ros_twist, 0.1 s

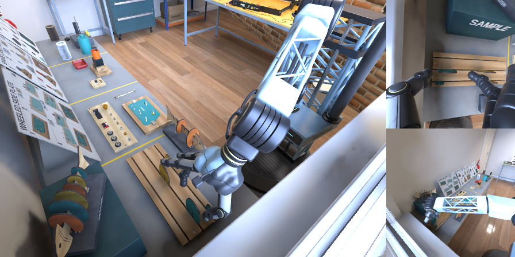R 826 299 906, 39 -15 -91, 10 -97 20, 82, tips 0 -53 175, 30 124 157, 0 52 178, -30 124 157. Camera 985 522 1439, -38 -60 -71, -86 52 2

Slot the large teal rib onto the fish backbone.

twist: {linear: {x: 0.005, y: -0.001, z: -0.090}, angular: {x: 0.01, y: 0.04, z: 0.00}}
gripper: {position: 0.083}
thumb: {thumb_x: 0.000, thumb_y: 0.000, thumb_z: 0.000}
index: {index_x: 0.000, index_y: 0.000, index_z: 0.000}
middle: {middle_x: 0.000, middle_y: 0.000, middle_z: 0.000}
ring: {ring_x: 0.000, ring_y: 0.000, ring_z: 0.000}
